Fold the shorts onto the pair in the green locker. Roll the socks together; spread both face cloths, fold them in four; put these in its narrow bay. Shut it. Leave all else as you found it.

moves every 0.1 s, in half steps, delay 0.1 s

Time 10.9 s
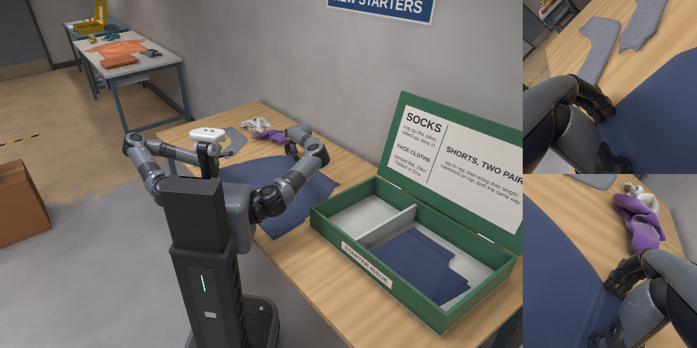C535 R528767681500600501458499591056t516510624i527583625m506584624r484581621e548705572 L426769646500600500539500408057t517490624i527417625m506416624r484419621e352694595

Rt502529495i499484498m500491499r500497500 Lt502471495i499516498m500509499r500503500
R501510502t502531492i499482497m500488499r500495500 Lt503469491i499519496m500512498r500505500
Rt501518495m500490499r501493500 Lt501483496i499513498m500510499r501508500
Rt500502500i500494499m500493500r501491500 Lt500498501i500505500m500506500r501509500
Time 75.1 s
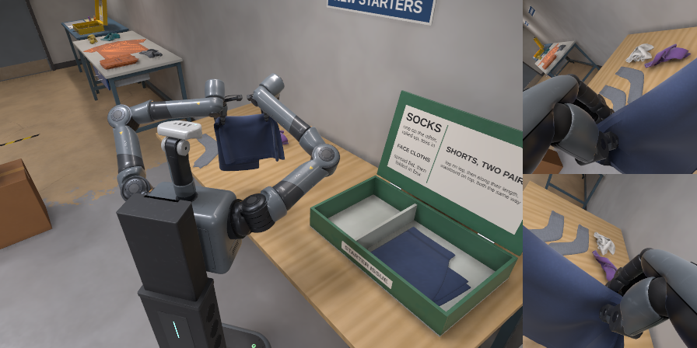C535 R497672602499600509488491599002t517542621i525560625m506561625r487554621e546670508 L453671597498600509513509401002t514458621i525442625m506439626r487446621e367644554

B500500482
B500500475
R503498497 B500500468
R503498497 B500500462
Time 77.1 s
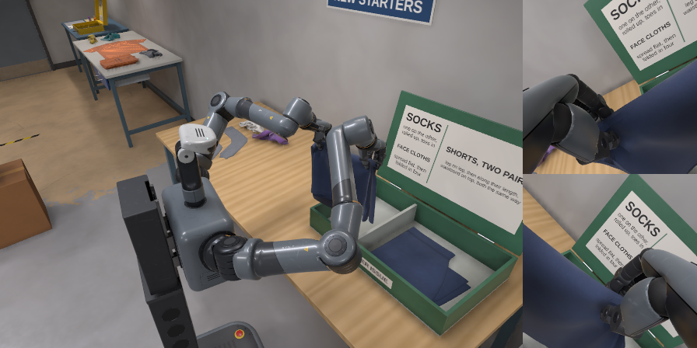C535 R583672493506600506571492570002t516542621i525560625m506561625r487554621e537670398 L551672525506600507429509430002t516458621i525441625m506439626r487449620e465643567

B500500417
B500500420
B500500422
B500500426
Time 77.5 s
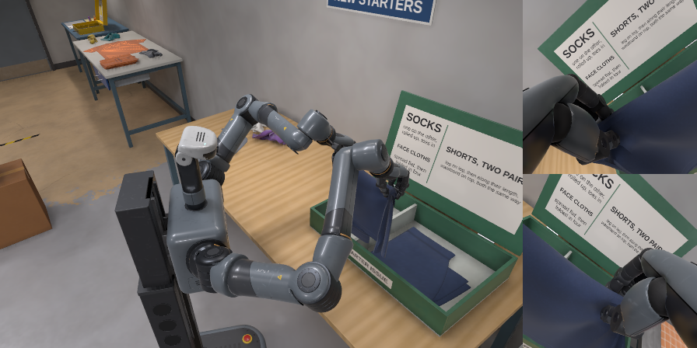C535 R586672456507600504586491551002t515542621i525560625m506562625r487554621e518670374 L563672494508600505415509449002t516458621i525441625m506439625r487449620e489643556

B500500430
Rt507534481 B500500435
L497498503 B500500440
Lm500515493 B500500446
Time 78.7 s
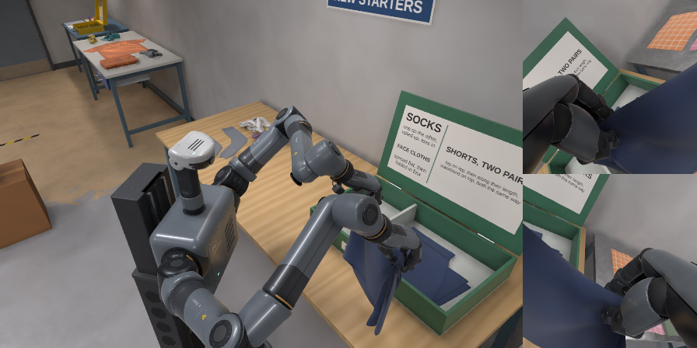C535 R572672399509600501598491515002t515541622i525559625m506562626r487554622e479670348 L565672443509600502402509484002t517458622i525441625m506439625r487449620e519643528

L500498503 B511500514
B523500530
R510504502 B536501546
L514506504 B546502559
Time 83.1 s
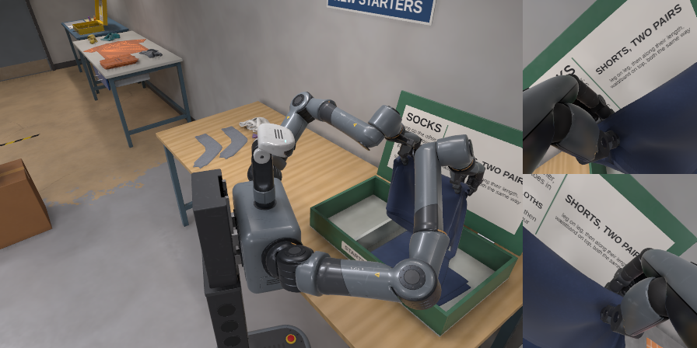C535 R638672465507600505582491557002t515542622i525559625m506562626r487554621e577670379 L612672502507600506419509443002t516458622i525441625m506439626r487449620e534643558

hold
hold
hold
hold
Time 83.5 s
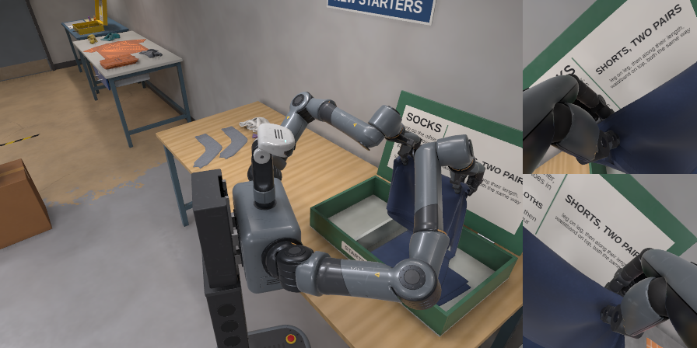C535 R638672465507600505582491557002t515542622i525559625m506562626r487554621e577670379 L612672502507600506419509443002t516458622i525441625m506439626r487449620e534643558

hold
hold
R508500504 L510498502
R518500506 L522500508
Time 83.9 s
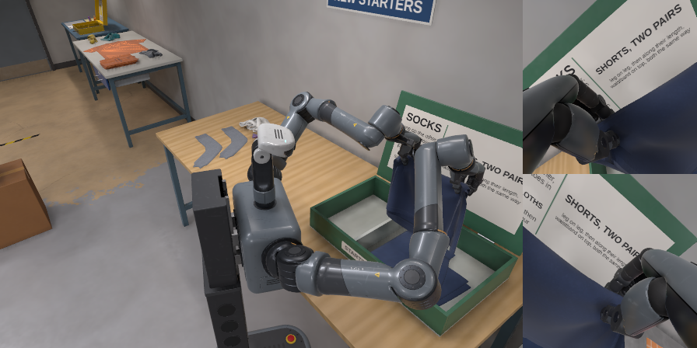C535 R639672466507600505582491556002t515542622i525559625m506562626r487554621e577670379 L613671502507600506419509443002t516458622i525441625m506439626r487449620e535643558

R532500510502500499500 L534502513502502499500
R540502510502502496500 L543502516
R543502514 L545502517500502497500
R543502514500502497500 L545502517502502496500
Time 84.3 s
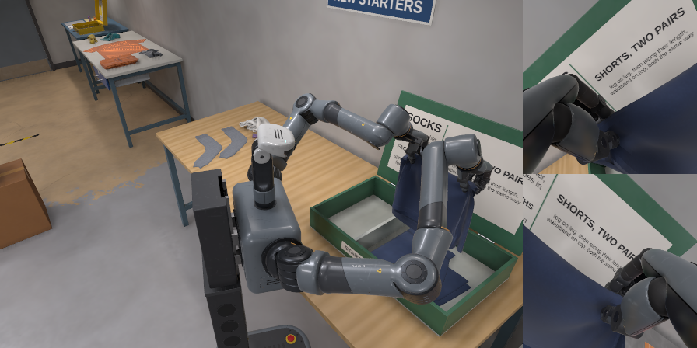C535 R647672468509599505582490556002t515542622i525559625m506562626r487554621e580671384 L622672505508599506418510444002t516458622i525441625m506439626r487449620e538645556

R541504515503502497500 L544504518502502496500
R540506513 L544506518500502497500
R541506515502502496500 L544508518502502496500e510506494
R540508519502502496500 L542510519502502496500
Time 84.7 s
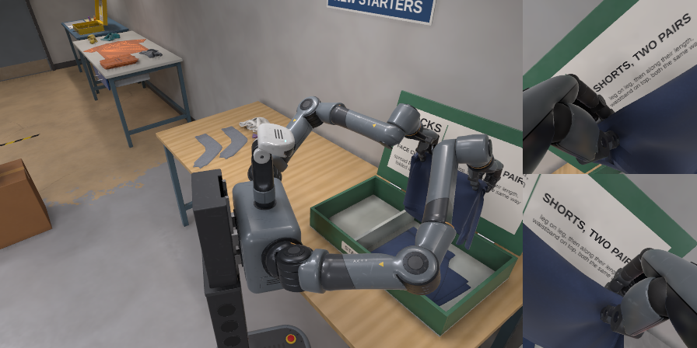C535 R656674471510599507583488555002t515542622i525559625m506562626r487554621e582671391 L632674509510599507417512445002t516458622i525441625m506439626r487449620e541647555

R537512522502502496500 L539510522502502496500
R535514523 L536516524
R534522521502500496500 L533522524
R532530520 L531530521500500497500
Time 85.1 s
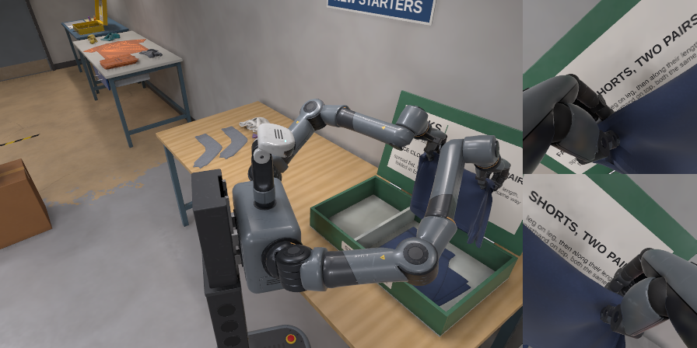C535 R664677476512599508583486554002t515542622i525559625m506562626r487554621e584673398 L640677514511599508417514446002t516458622i525441625m506439626r487449620e544650554

R527536516 L527534516502500496500
R524538516502500499500 L524536516
R522538513502500496500e504514507 L520538514502500496500
R519542513e504514505 L519540513e504512505
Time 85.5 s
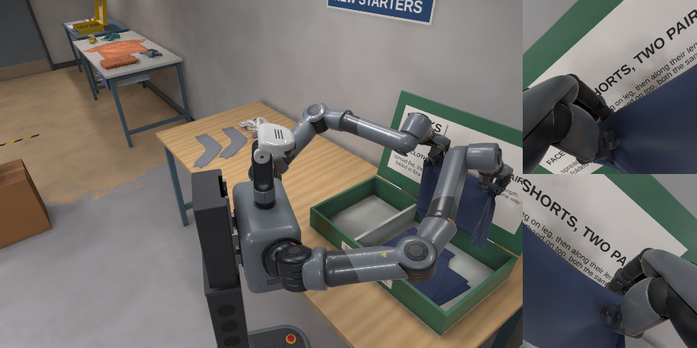C535 R670685480513599509583484554002t515542622i525559625m506562626r487554621e585676401 L646685517514599509417516446002t516458622i525441625m506439626r487449620e546654556

R513544510 L513542510
R509546508502500499500 L511544507502500499500
R507546505 L507548505
R505548503 L505548503
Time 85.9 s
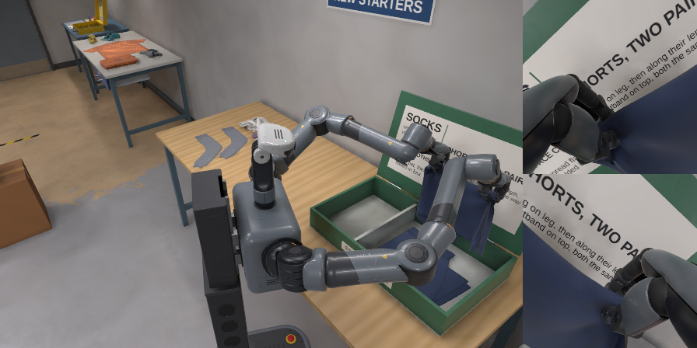C535 R673695481514599509583483554002t515542622i525559625m506562626r487554621e586680401 L649695519514599510417517447002t516458622i525441625m506439626r487449620e547657557

R503548503 L503548503
R498548501 L501548502
R496546498 L497548500e502512506
R493546495 L493546495e501508504
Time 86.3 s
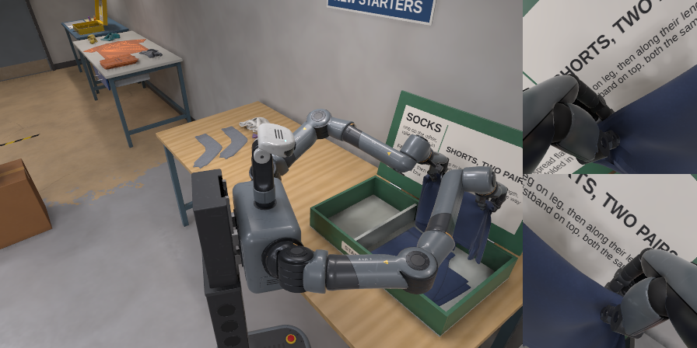C535 R673706482514599509583483554002t515542622i525559625m506562626r487554621e586686399 L649706519514599509417517447002t516458622i525441625m506439626r487449620e548661558

R488544492 L487544490
R481544487 L483542489
R476540484 L474538485
R472534482e491512461 L472534482
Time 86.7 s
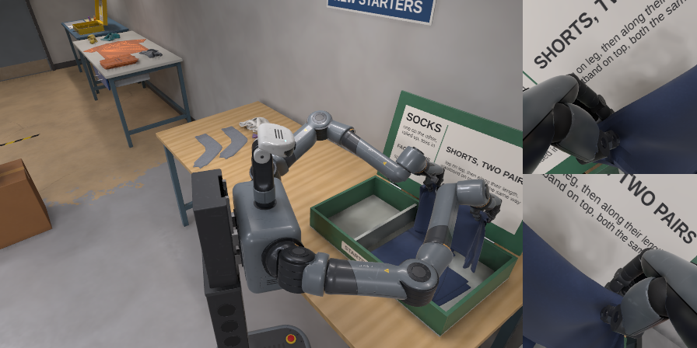C535 R670716479514599510583483554002t515542622i525559625m506562626r487554621e585691393 L646715517514599509417517447002t516458622i525441625m506439626r487449620e548663559

R468530480 L468532480
R465528477 L466530479
R465528477498500501500 L466528479498500501500
R468528477 L466528479e498500501
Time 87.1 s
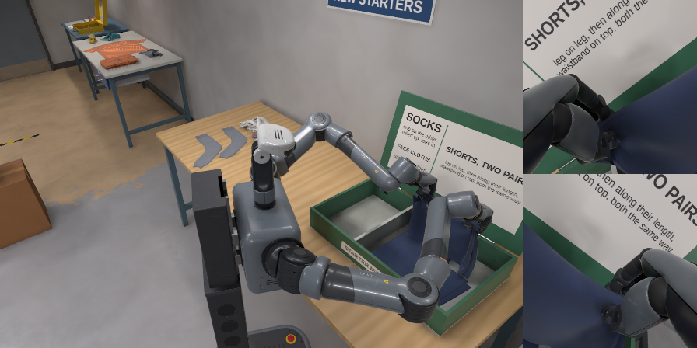C535 R663722475514599509583483554002t515542622i525559625m506562626r487554621e583693385 L639722512514599509417517447002t516458622i525441625m506439626r487449620e548665561

R468528477498500504500 L465528477498500504500
R465524477498500504500 L465526477
R463524478 L464526476
R465526477497500503500 L465526477497500503500
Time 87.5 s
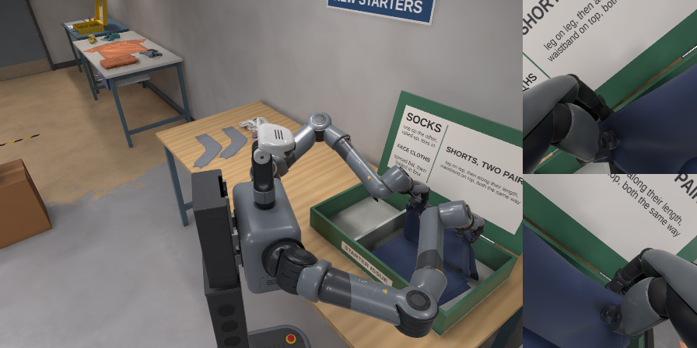C535 R655728470513599508583485554002t515542622i525559625m506562626r487554621e579696377 L631728508513599508417515446002t516458622i525441625m506439626r487449620e548666561

R465526477498500504500 L465526477
R465526477497500505500 L466526479497500505500
R466528479497500505500 L468528477497500505500
R466528479497500505500e485498476 L468528477497500505500e506502495
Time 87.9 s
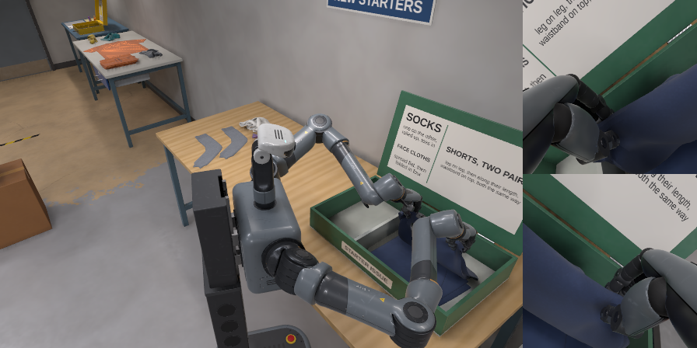C535 R648734465510599506583488554002t515542622i525559625m506562626r487554621e576697371 L624734503510599506417511446002t516458622i525441625m506439626r487449620e548668561

R466528479497500505500e484494475 L465530477497500505500
R468526480497500505500e485500479 L468526480498500504500
R474520485e489502483 L474520485498500504500
R484512490e492502491 L485512489
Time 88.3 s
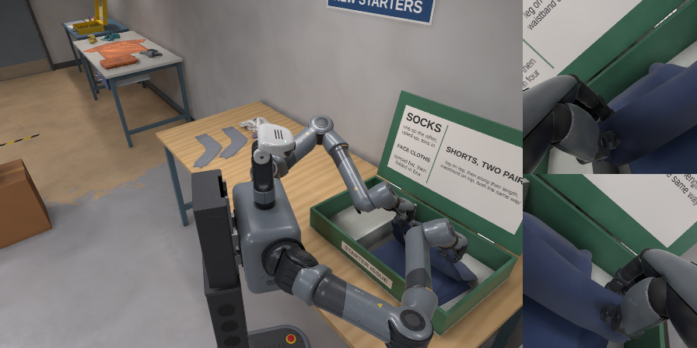C535 R641740461507600505584492554002t515542622i525559625m506562626r487554621e573697366 L617739499507600504416508446002t516458622i525441625m506439626r487449620e549669561

R489508493498500501500e495502494 L489508493
R495502497498500501500 L493502495498500501500
hold
R499498498
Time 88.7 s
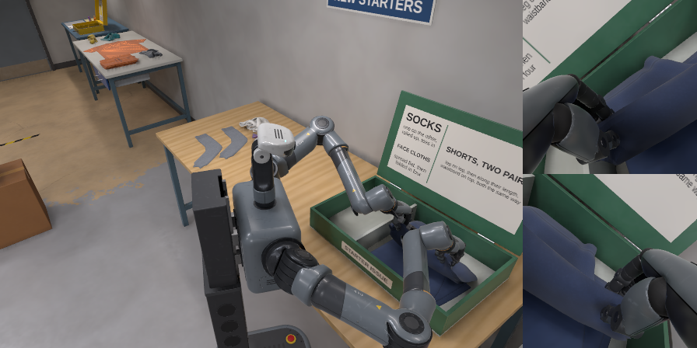C535 R640741460506600504584493554002t515542622i525559625m506562626r487554621e572697366 L616741497506600503416507446002t516458622i525441625m506439626r487449620e550669560

hold
L500500500
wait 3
L498500501
hold
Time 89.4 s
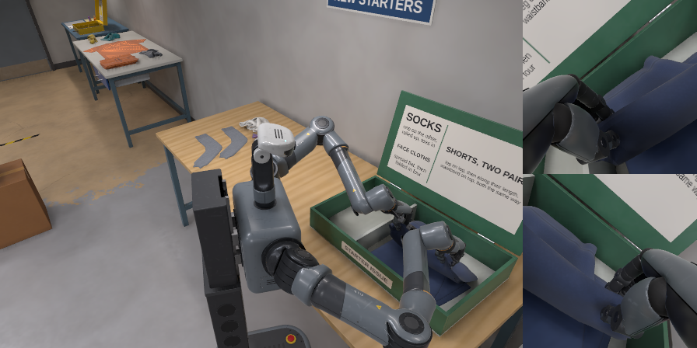C535 R640741460506600504584493554002t515542622i525559625m506562626r487554621e572697365 L616741498506600503416507446002t516458622i525441625m506439626r487449620e550669560

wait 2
R496504498 L495504497
R490508495500500503500 L492508494
R484512490498500504500 L487512490500500503500
R483514489497500503500 L483514489498500504500
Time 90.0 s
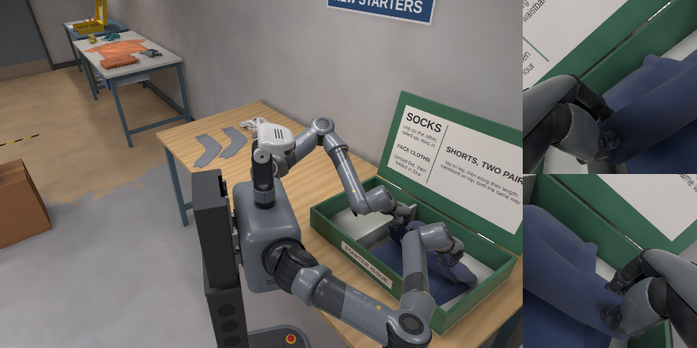C535 R639742459505600504584494554002t515542622i525559625m506562626r487554621e571697364 L615742497506600503416506446002t516458622i525441625m506439626r487449620e550670560

R481516487497500503500 L480516488497500505500
R481518487497498505500 L480516488
R481518487497498505500 L481516487498502504500
R481516487498500504500 L481518487498502504500
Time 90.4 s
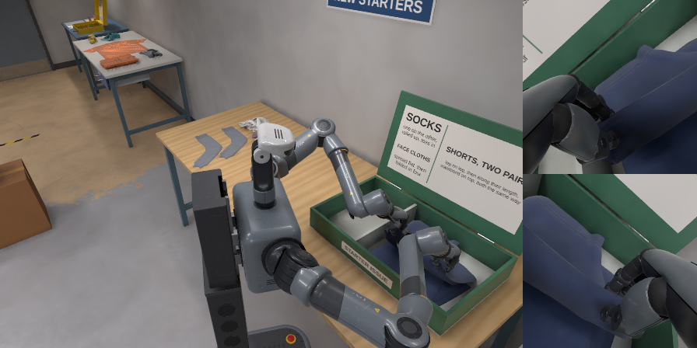C535 R635746457502600501584498555002t515542622i525559625m506562626r487554621e569698362 L610746494502600502416503446002t516458622i525441625m506439626r487449620e551672560

R480516488498500504500 L480518486498500504500
R481518487498500504500 L480518488497500503500
R480518488497500503500 L481516487497500503500
R481516490497500503500 L483518489498500504500
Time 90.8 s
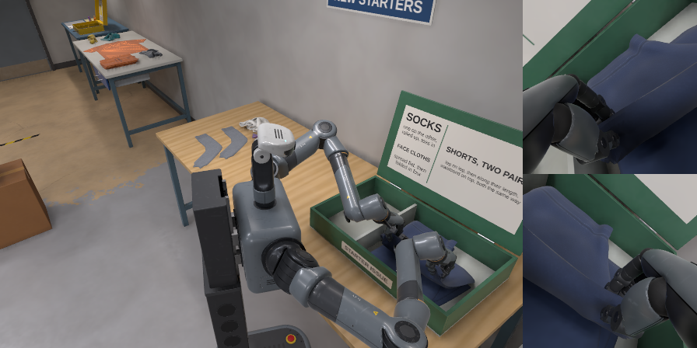C535 R630750454499600500584500554002t515542622i525559625m506562626r487554621e567698360 L606750492500600500416500446002t516458622i525441625m506440626r487449620e552674559

R481518487498500504500 L481518487498500504500
R481520487498500504500 L480518488e505504493
R481518487 L480518488498500501500e505502493
R483516489498500501500 L483516489498500501500
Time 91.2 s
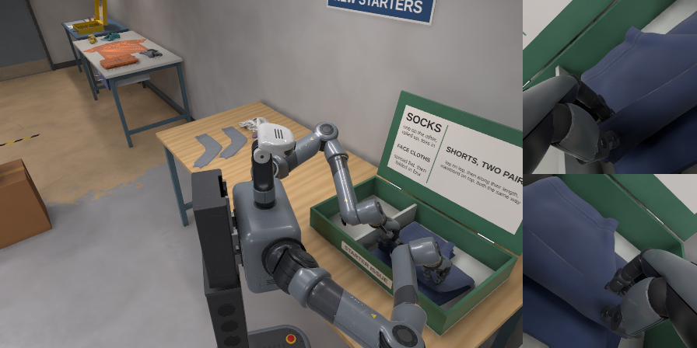C535 R627754451497600499584503555002t515542622i525559625m506562626r487554621e565699358 L602754489498600499416498446002t516459622i525442625m506440626r487449620e553675558

R485514492498500501500 L487514490
R489510493 L490510495
R493506495 L495506497
L495504497
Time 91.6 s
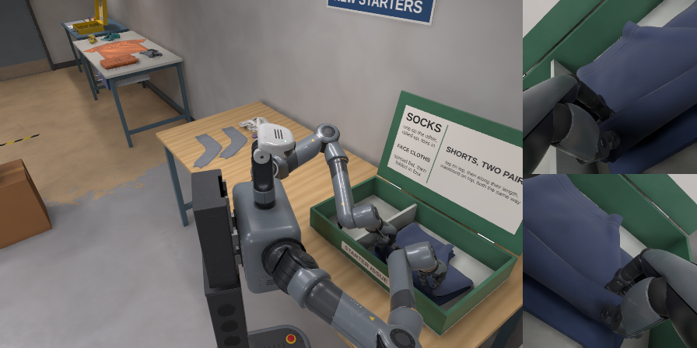C535 R624757450497600498584504554002t515541622i525559625m506562626r487554622e563699356 L600756487497600499416497446002t516459622i525442625m506440626r487449620e554676557

hold
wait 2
R497500500t507531483i498477490m500485493r500499499 Lt506468483i498524489m500514493r500502499
Rt504517493i499486495m500490496r500502500 L500498500498500501500t504482492i499515494m500510495r500498500
R499500498497502505500t502495500i500501498m500501498r499508500 L500498500494500508500t501505500i500499498m500499498r499491500
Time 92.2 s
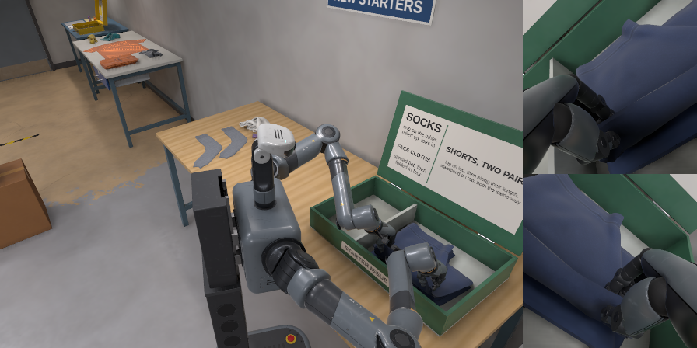C535 R623757450497600498584504554003t515541622i525559625m506561626r487554621e563699356 L599757487497600498416497446002t516459622i525442625m506440626r487449620e554676557

R500500500492502512500t502493502i500500499m500498499r500505500 L500498500490500513500t501506502i500500499m500502499r499493501
R500498503490500516500t502487502i501506500m500504499r499510499 L501496502490500516500t501512502i501494500m500496499r499488501
R501494502490500516500t501482500i501513500m500510499r499510499 L501496502490500516500t501517501i501487500m500489499r499489500
R500494500490500516500t501477499i502517500m500517499r499514500 L500496500490500516500t501522499i502483500m500483499r499485500
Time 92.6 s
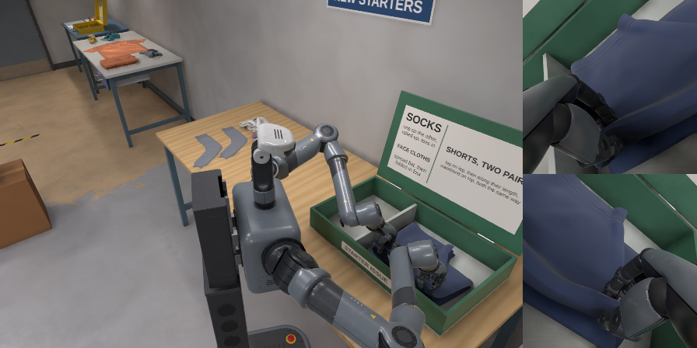C535 R623757449488599493583514553017t517530624i525563625m506563625r486563621e566698359 L599756487488599492417485447015t517469624i525438625m506438624r486437621e553676559

R497494500489500515500t500487499i501512500m500512500r499512500e518488519 L499496498490500513500t500513499m500487500r499489500
R497496500492498509500t500496500i500505500 L499496498494500508500t499505500i501494500m500494501r499492500
Rt499502500 L498498501
Lt500499500
